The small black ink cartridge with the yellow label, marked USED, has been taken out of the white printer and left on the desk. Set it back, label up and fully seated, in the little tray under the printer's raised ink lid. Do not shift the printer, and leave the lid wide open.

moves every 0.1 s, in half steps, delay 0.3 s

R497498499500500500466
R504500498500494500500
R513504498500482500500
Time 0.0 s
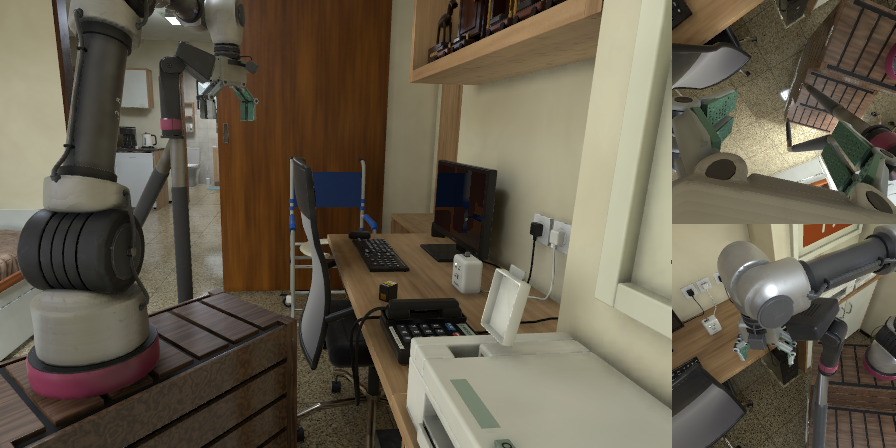C512 R432492528500600500439500421112

R532510497500460500500
R555518493500436500500
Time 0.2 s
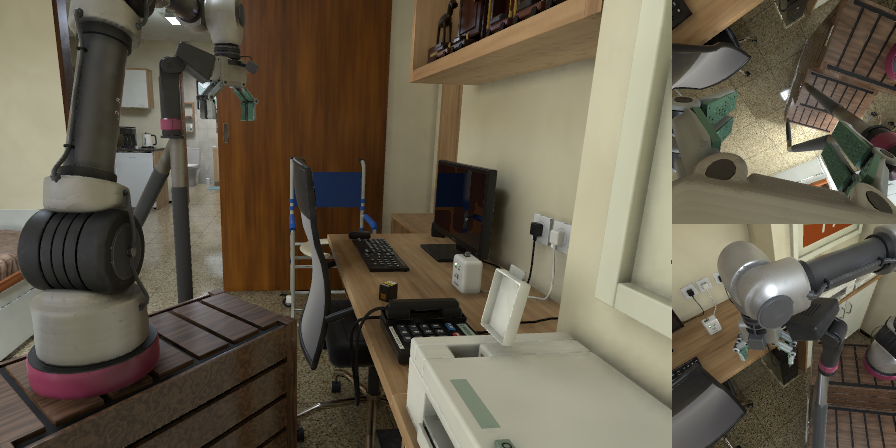C512 R433492528500600500439500421112

R572526491500420500500
R581532491499416498500
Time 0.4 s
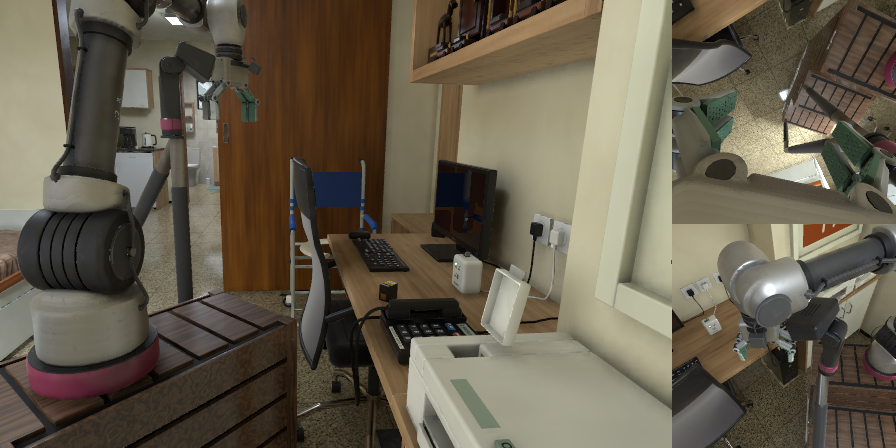C512 R434493528500600500446500416112

R584534494499416498500
R586536493499416498500
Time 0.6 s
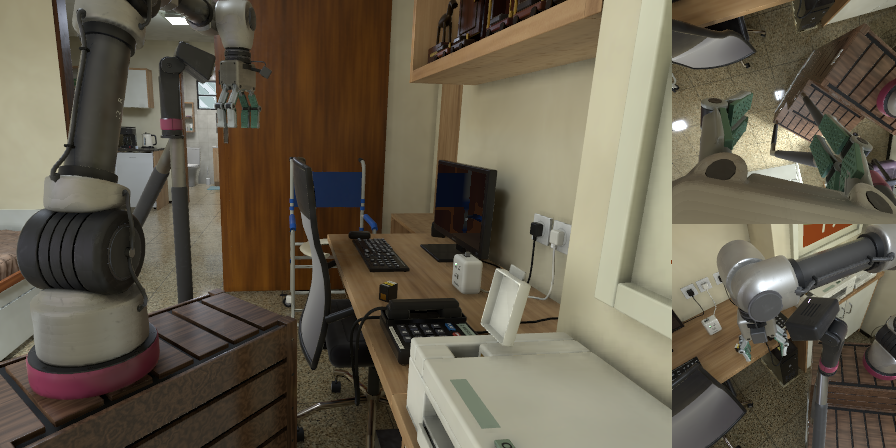C512 R441495527499600500468500405079

R584540494502414499500
R581544496502414499500
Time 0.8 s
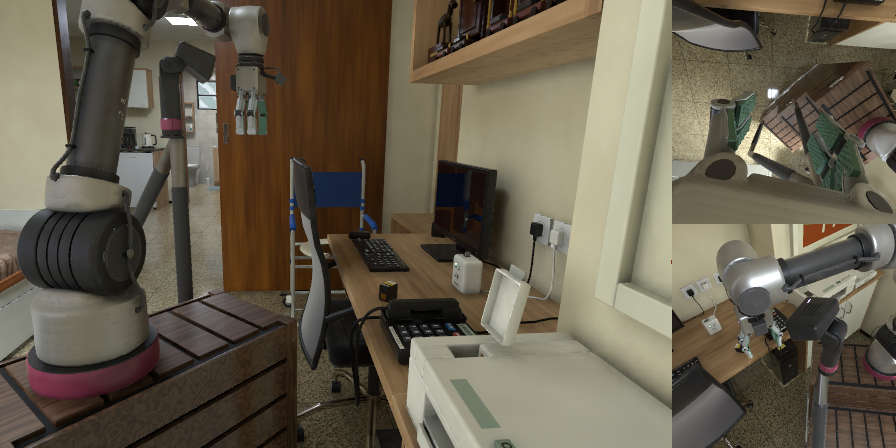C512 R449499526500600499497499400078

R580546499499414498500
R579546501499414498500
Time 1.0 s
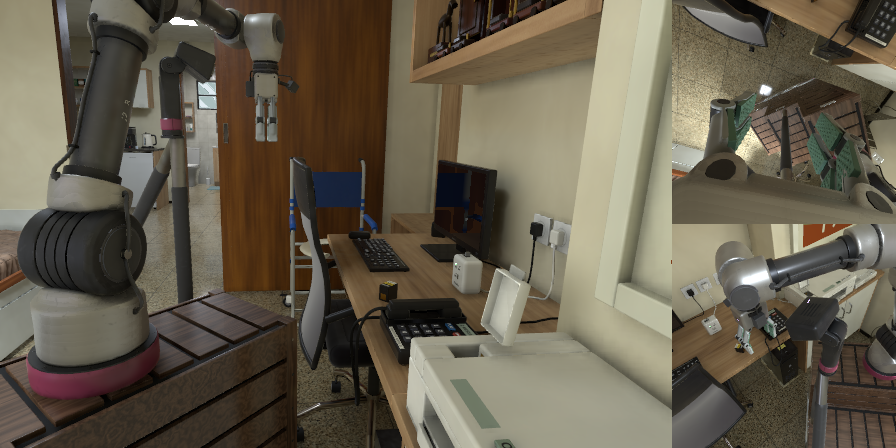C512 R458503526499600499527500404078

R577550502501414497500
R575554503501416497500
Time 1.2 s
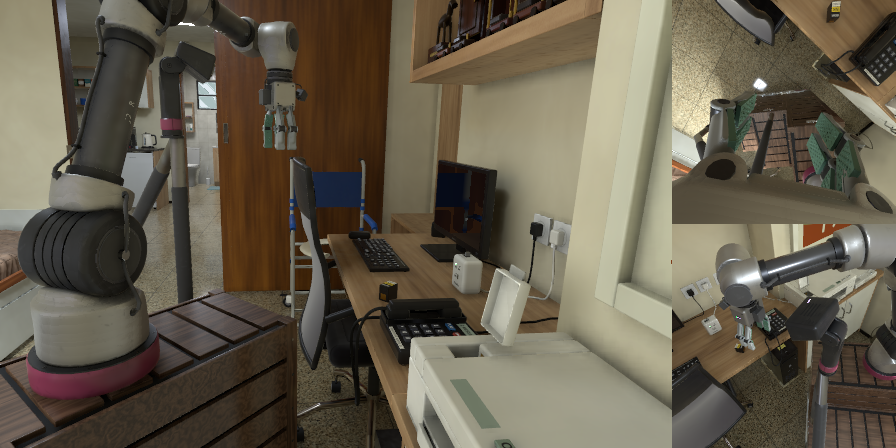C512 R467508526499600500554501416078

R572556505501416497500
R571558507499414498500
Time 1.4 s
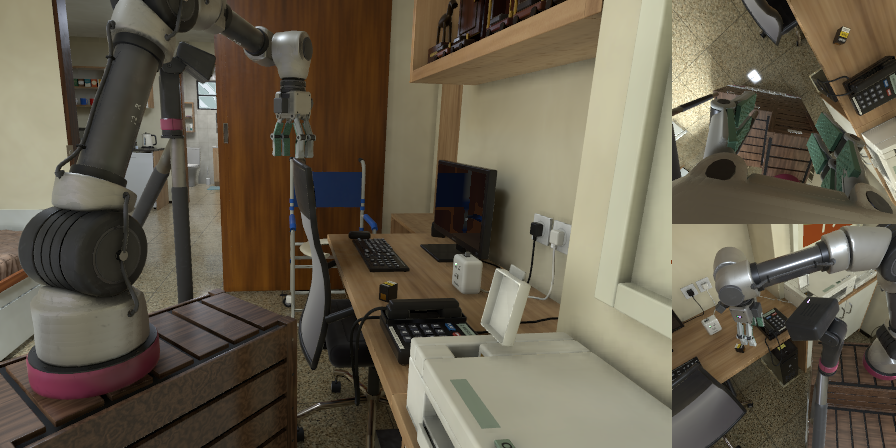C512 R475513526499600499577500436078

R567560509499414498500
R565562510500414500500
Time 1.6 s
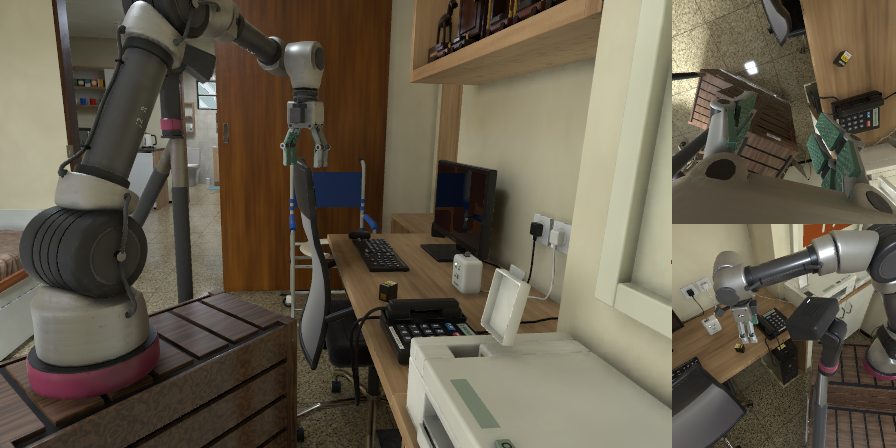C512 R483519526500600500592500461078

R563564514502414499500
R561566515502414499500
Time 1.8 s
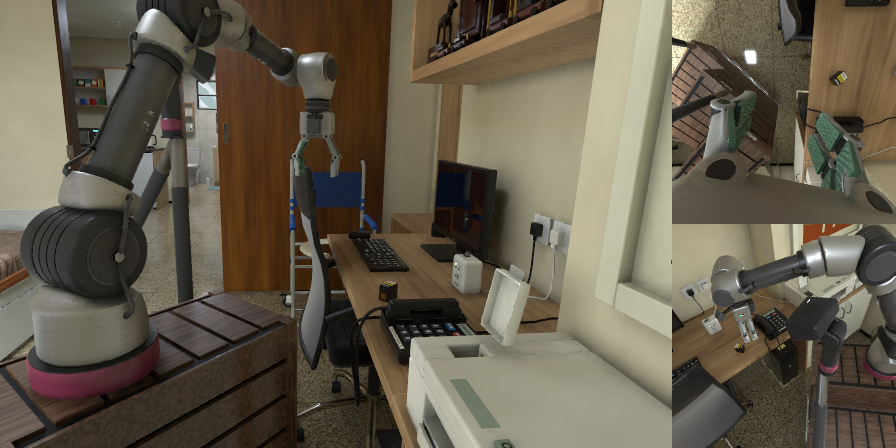C512 R490525527500600499600500490078

R559566515501416497500
R558568514501416497500
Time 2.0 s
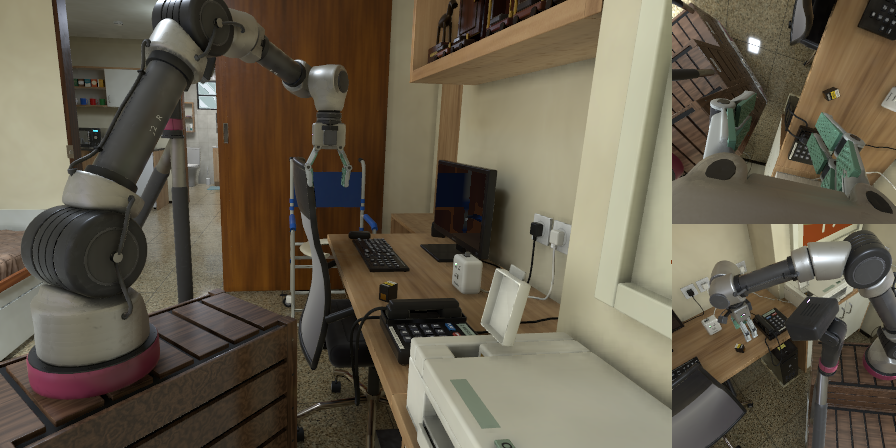C512 R497531528499600499598501520078

R557568516502414499500
R557568516500414500500
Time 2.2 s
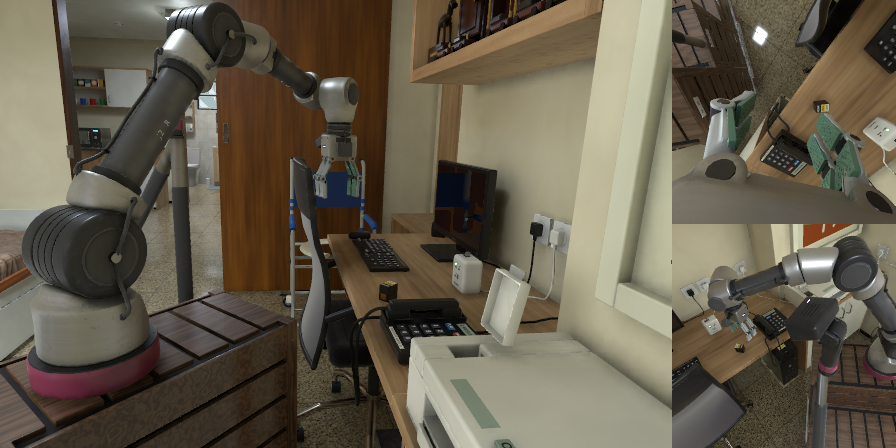C512 R504538530499600500588501548078

R557570516501414497500
R556570515501414497500
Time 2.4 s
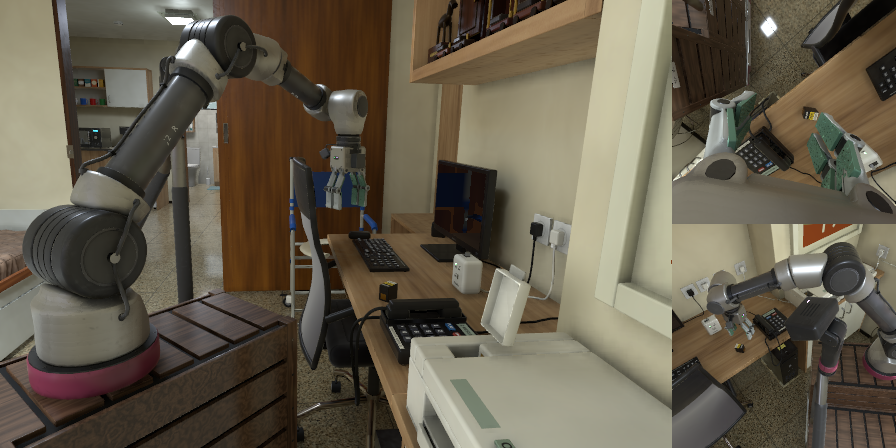C512 R510546531500600500570501572078

R555570513502416499500
R555572513500416500500
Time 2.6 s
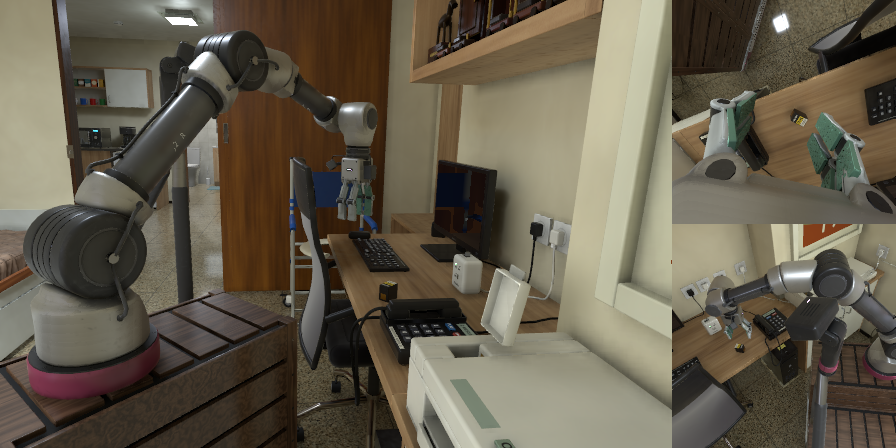C512 R516553533499600499545501589078

R553574512502414499500
R552574510502414499500
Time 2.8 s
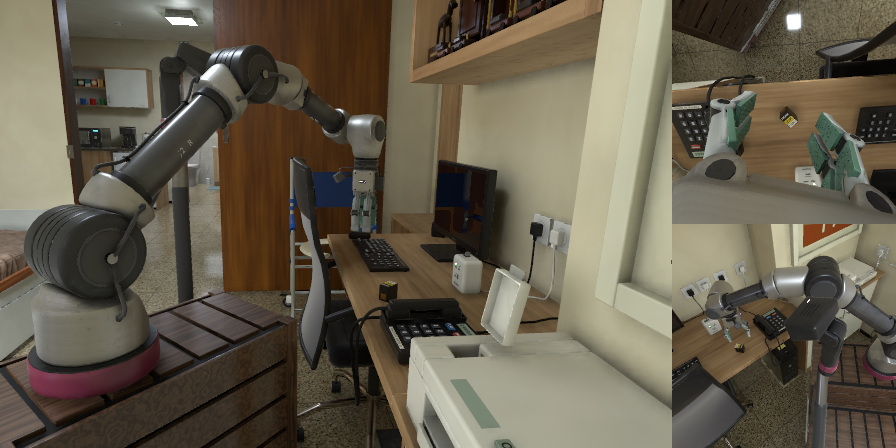C512 R522560534500600499517501599078

R546568508502424499500
R539562507501436497500
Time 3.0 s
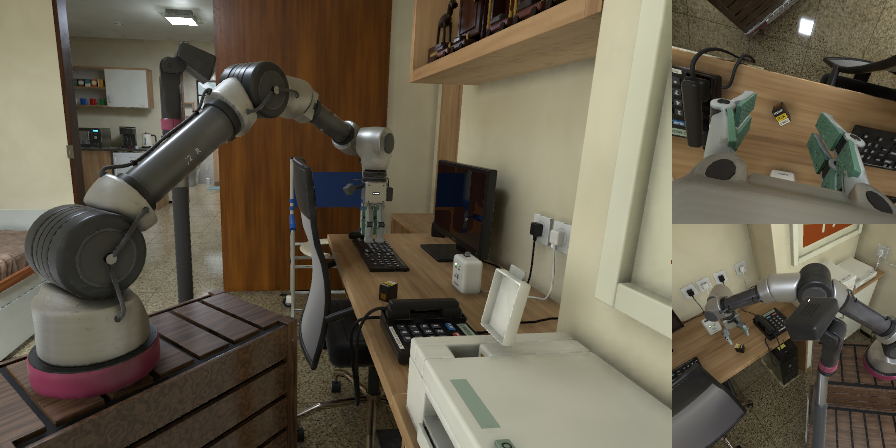C512 R528568536499600499487501599078

R529548506501454497500
R522536505501472497500
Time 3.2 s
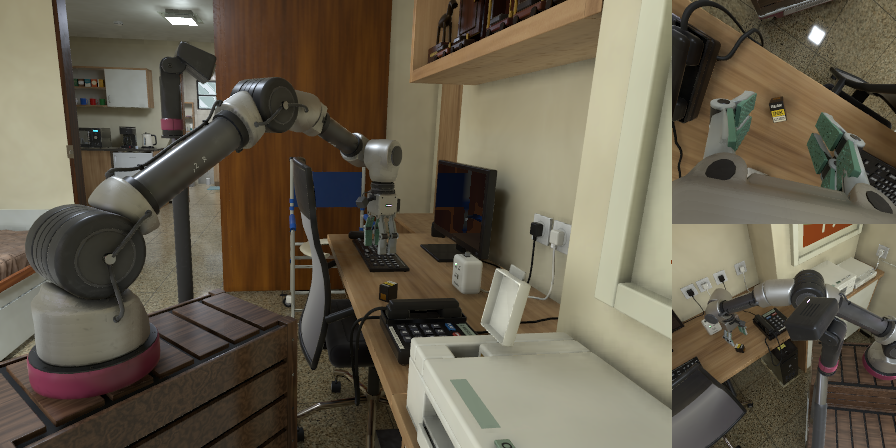C512 R534576537499600500458500591078

R513524503500488500500
R507514501500496500500
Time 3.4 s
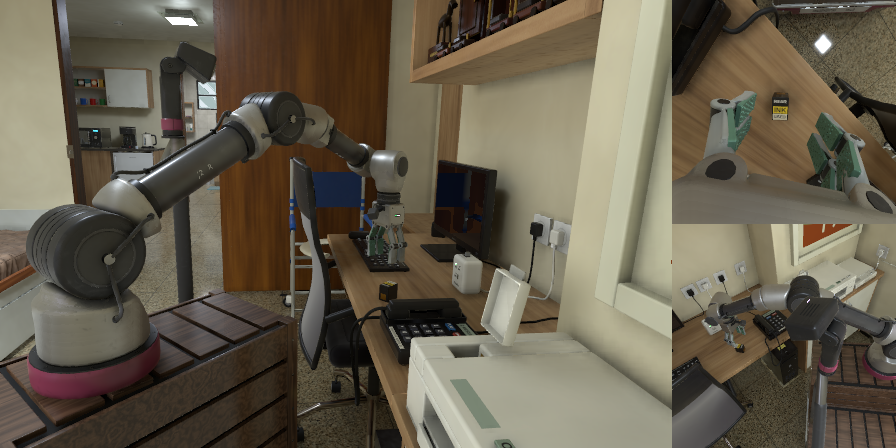C512 R538582537500600500441500580078

hold
hold
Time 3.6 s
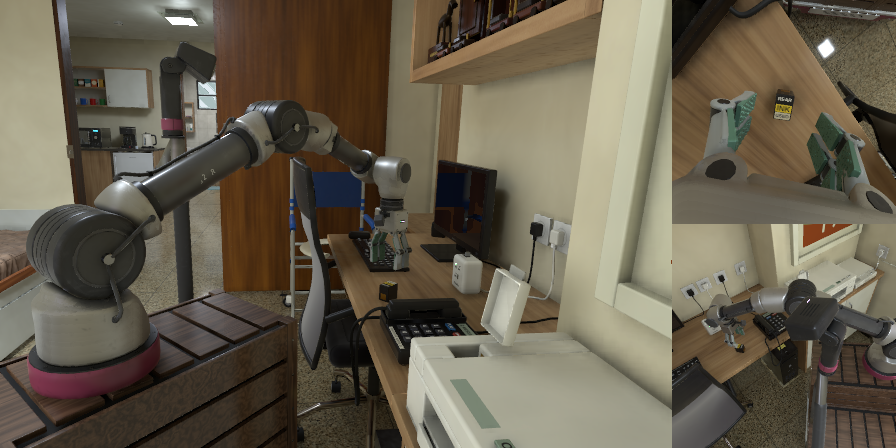C512 R540586538500600500434500575078

hold
hold
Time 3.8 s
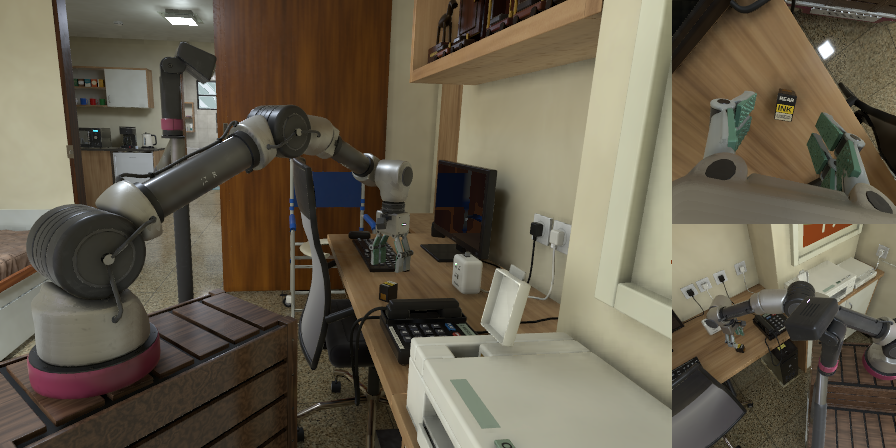C512 R541587538500600500434500575078

hold
R496496500
R495494498
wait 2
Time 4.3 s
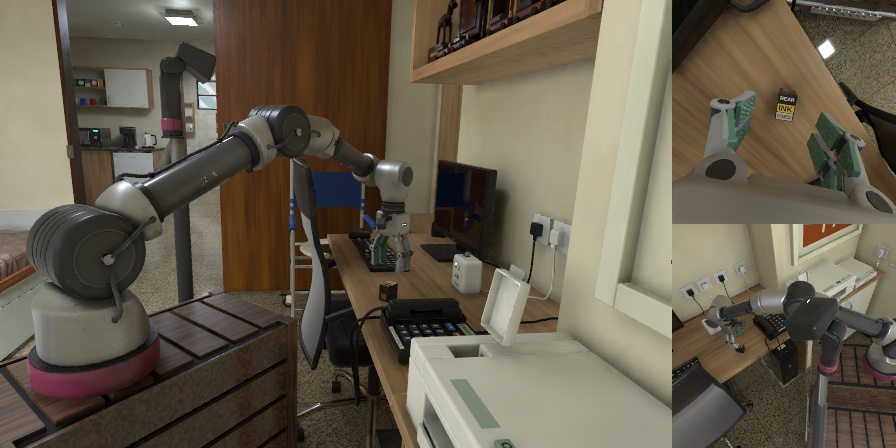C512 R541587538500600500434500575078

hold
R497506504500498500476
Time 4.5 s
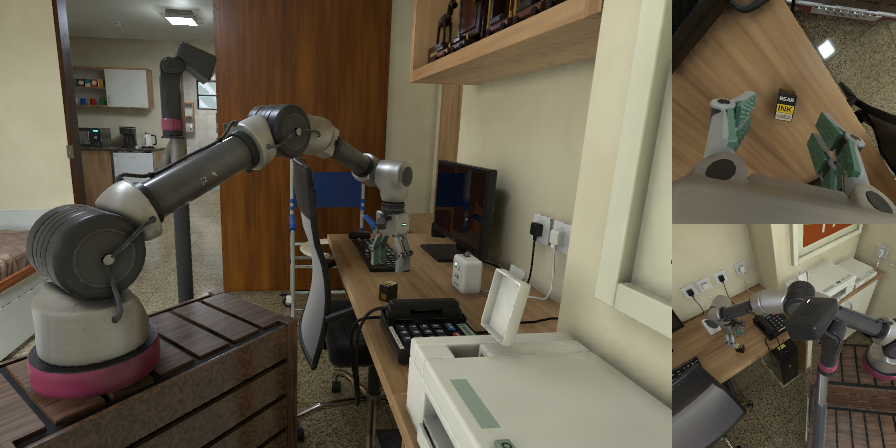C512 R540587538500600500434500575078

R498518505
R499534507500496500500
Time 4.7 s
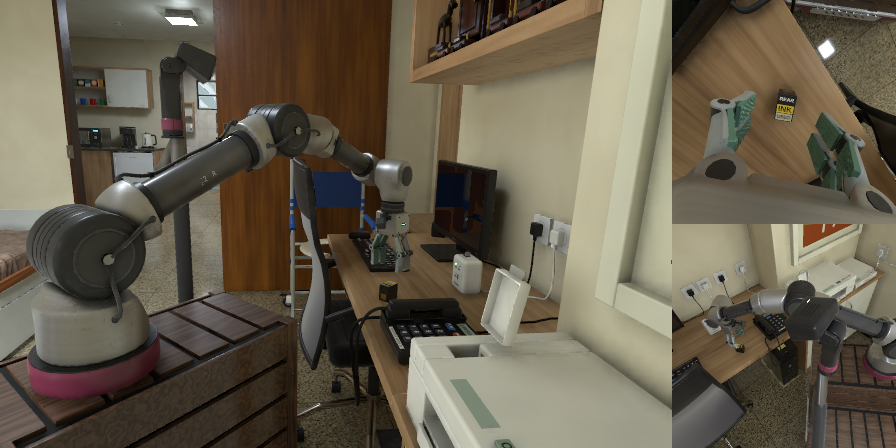C512 R540587538500600500434500575078

R501544506501496497500
R500546504
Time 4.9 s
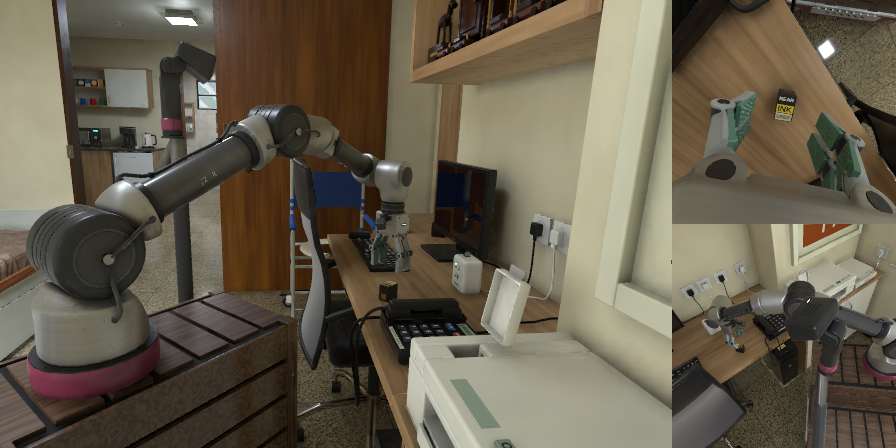C512 R540588538500600500433500574078

R499540503502498499500
R498526501
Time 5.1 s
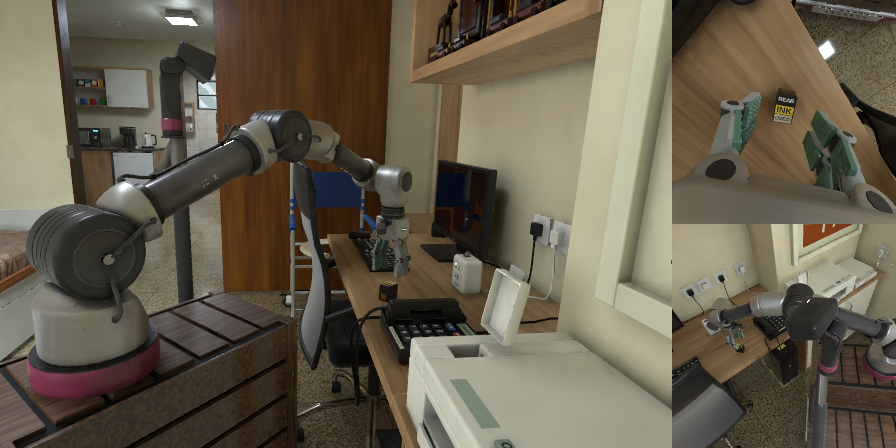C512 R541592539500600500432500574057

R498514501500500500500
hold
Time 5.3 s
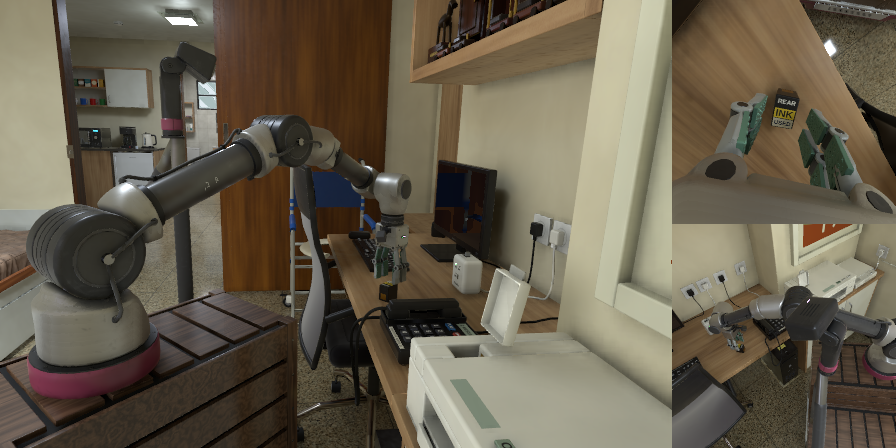C512 R541597539500600500432500573054

hold
R497496499
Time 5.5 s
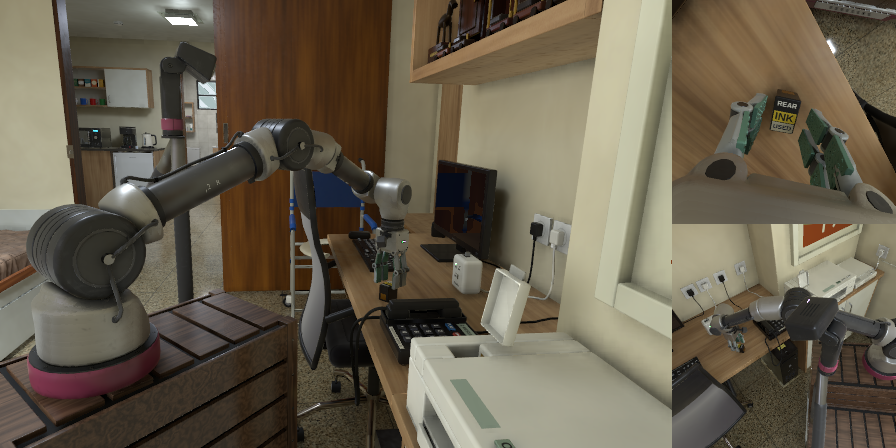C512 R541600539500600501431500573054

R497496499500500500471
hold
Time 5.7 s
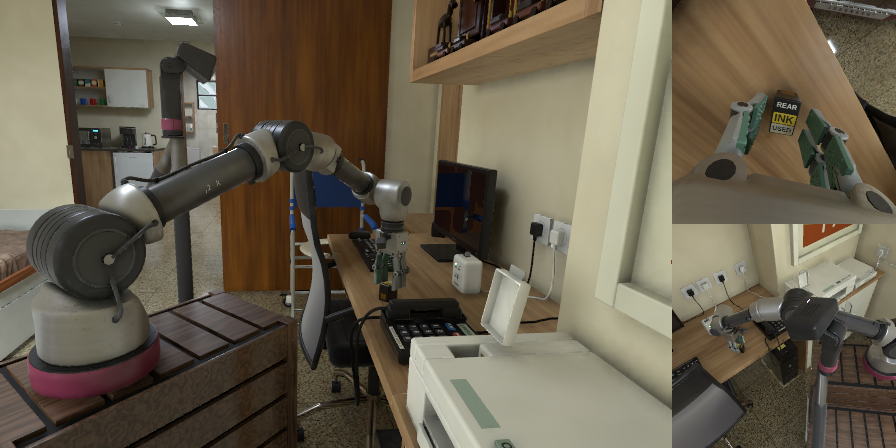C512 R541601539500600500432500573054

hold
hold
hold
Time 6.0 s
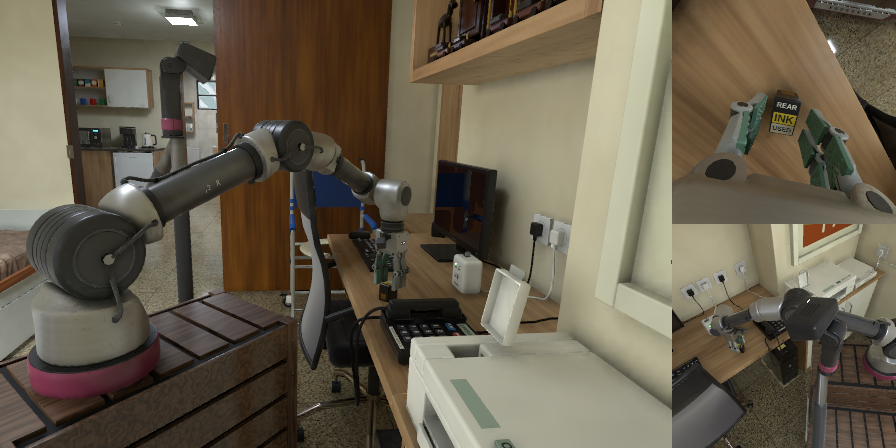C512 R541601539500600500432500573054

hold
hold
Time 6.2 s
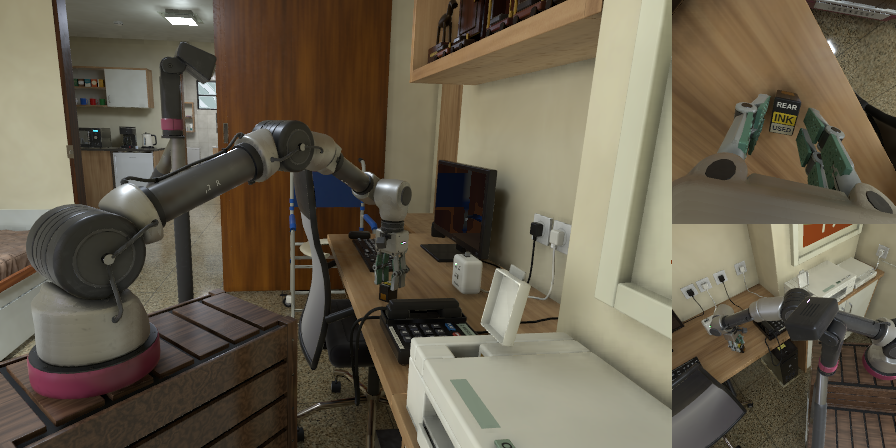C512 R541601539500600500432500573038

R497496499500500500493
R497496499500500500504
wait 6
R497488499
R496474497
R497450495
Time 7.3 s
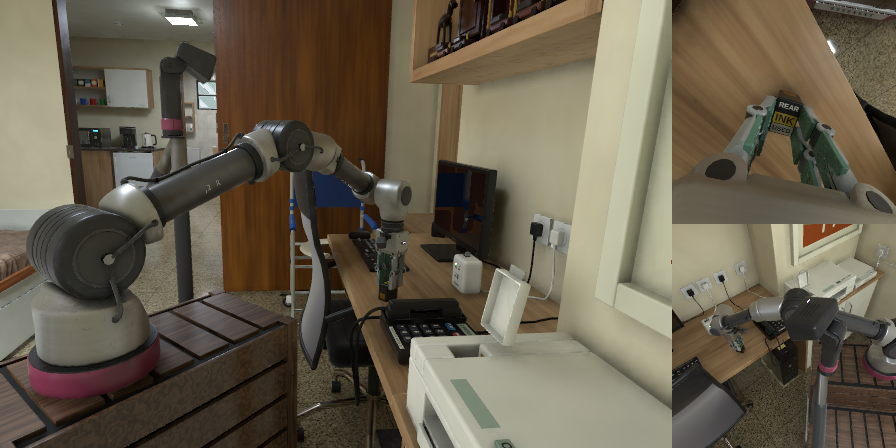C512 R541601539500600500432500573032

R497432490
R498416483500510500500
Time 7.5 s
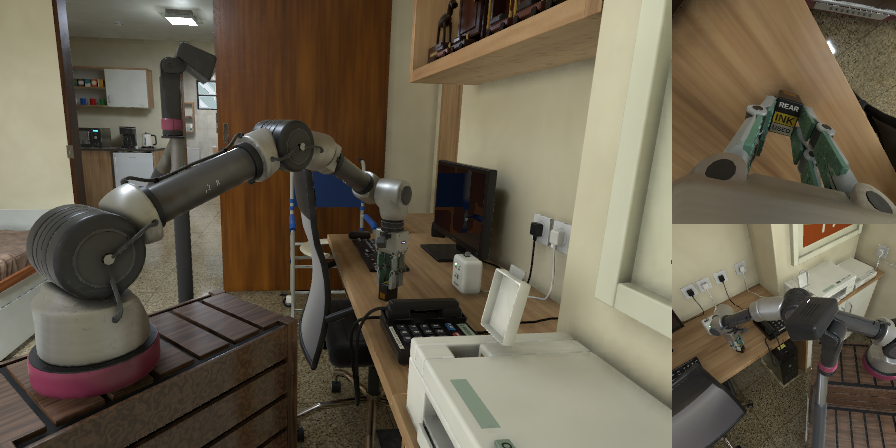C512 R541600539500600500432500573032

R499412476500522500500
R498412465500544500500
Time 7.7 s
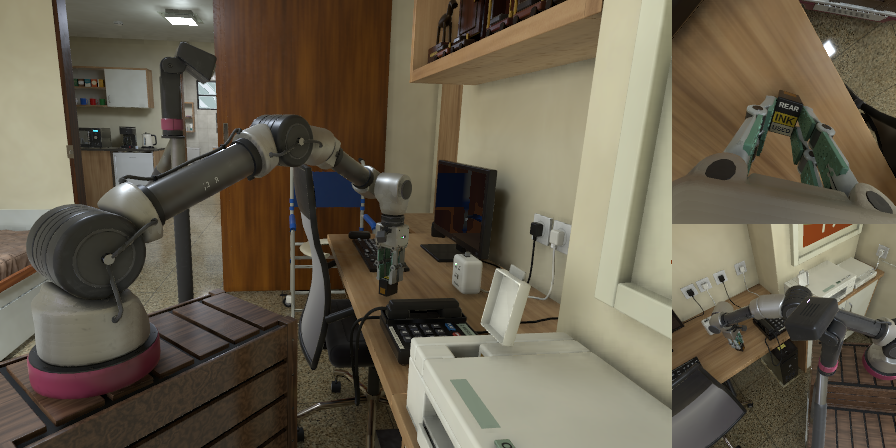C512 R541595539500600500432500573032

R498420456500564500500
R499428445500574500500
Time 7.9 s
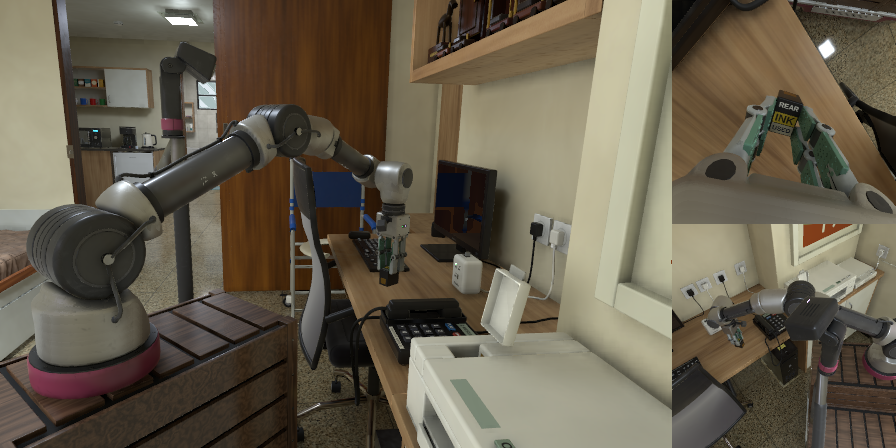C512 R541586537500600500435500576032

R499436436500576500500
R500446424498576501500
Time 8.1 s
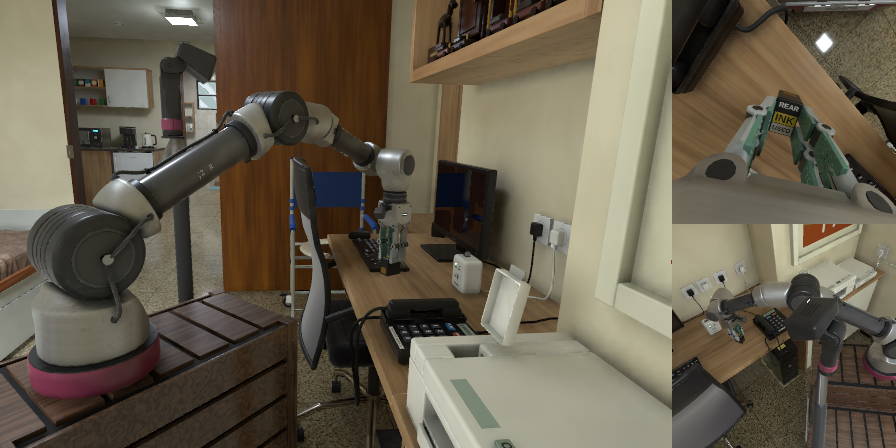C512 R541578533500600501449500586032

R499454418498576501500
R500466415498576501500
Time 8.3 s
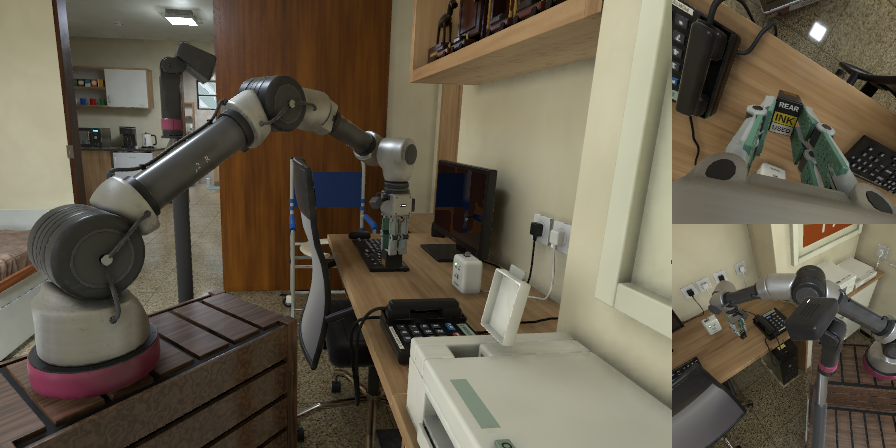C512 R541571527500600501473499596032

R500474413500576500500
R500480411500576500500
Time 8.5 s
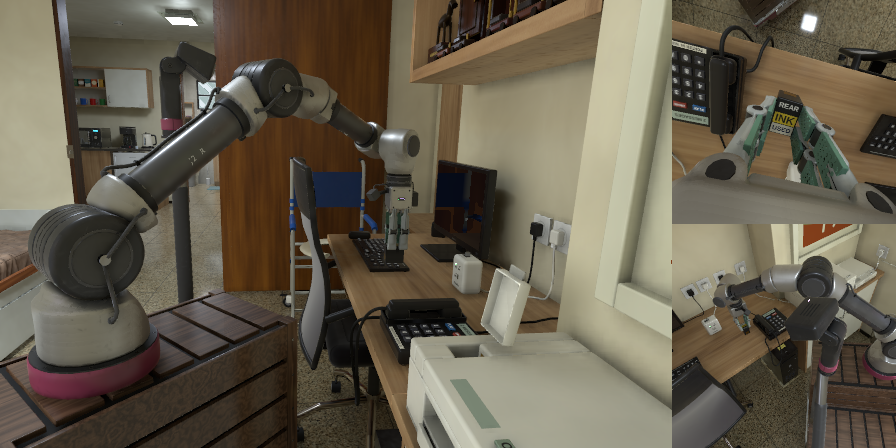C512 R541566519500600501500499600032

R500482409500576500500
R500482411498576501500
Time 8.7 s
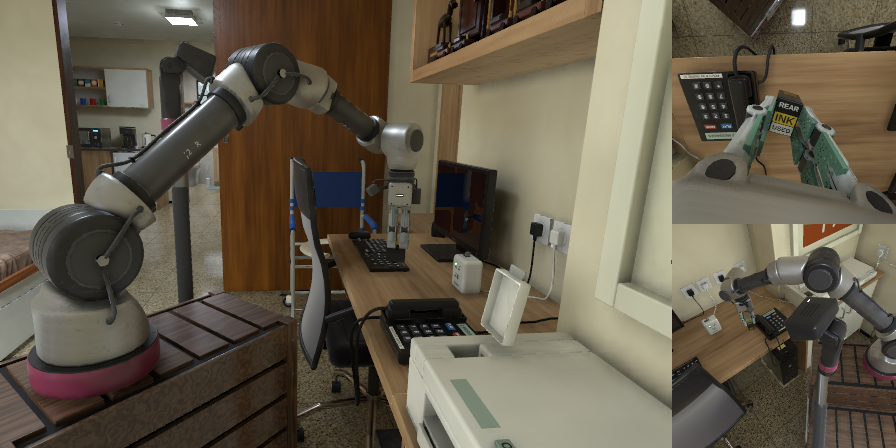C512 R542563511500600501526499596032

R500482411498576501500
R500482411500576500500
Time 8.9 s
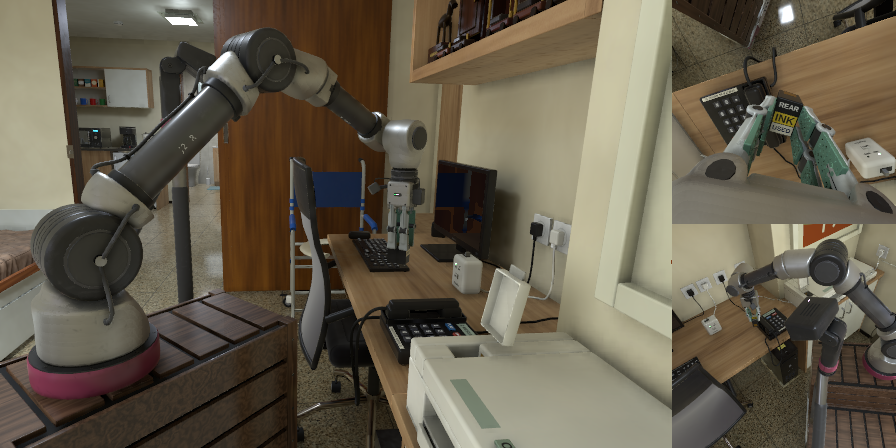C512 R542562502501600501551499586032

R500482409500576500500
R500482411500576500500
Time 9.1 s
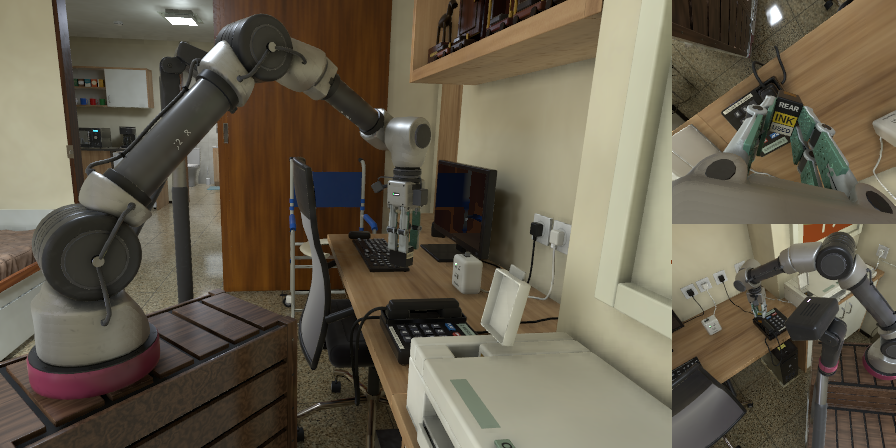C512 R542560493500600501572499569032

R500484411498576501500
R500484411498576501500
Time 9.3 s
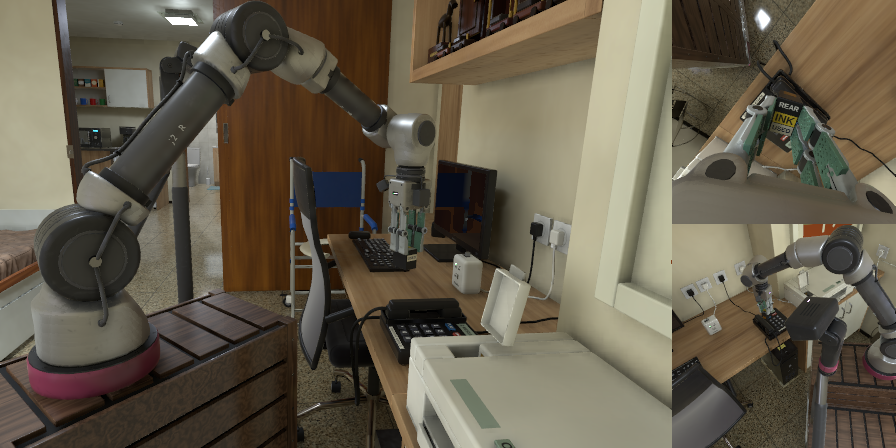C512 R542559483500600501588499548032

R500484411498576501500
R502484410500576500500
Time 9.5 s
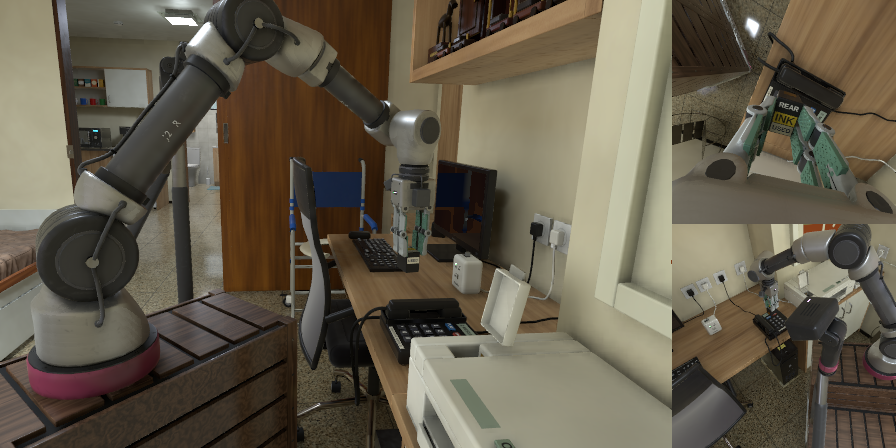C512 R543557474501600501597499523032

R502486410500576500500
R504488409498576501500
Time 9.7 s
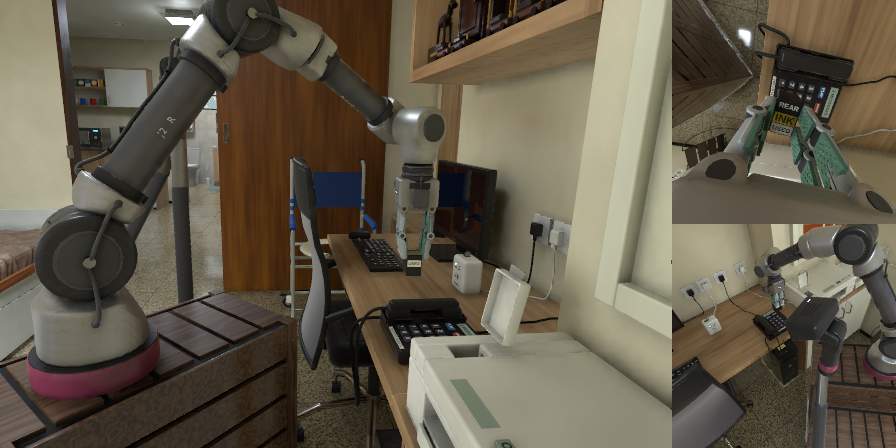C512 R543556465500600501600500496032

R505490411498574501500
R507494410498574501500
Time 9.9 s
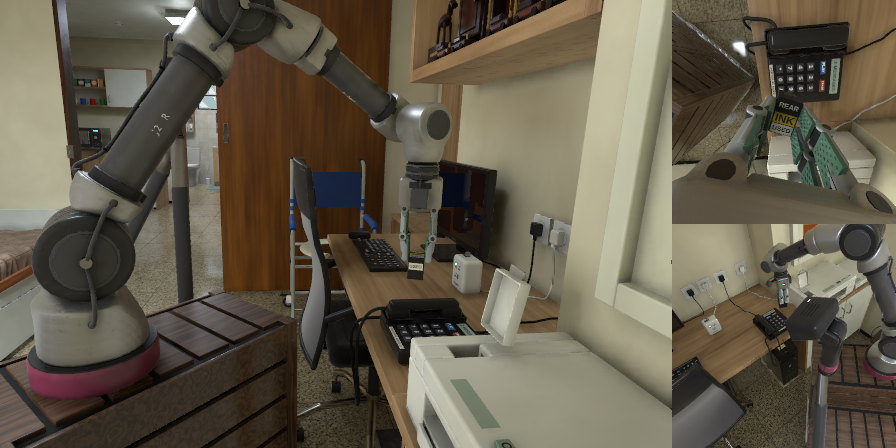C512 R544555456500600501595500469032

R508496409499576498500
R509498411499576498500
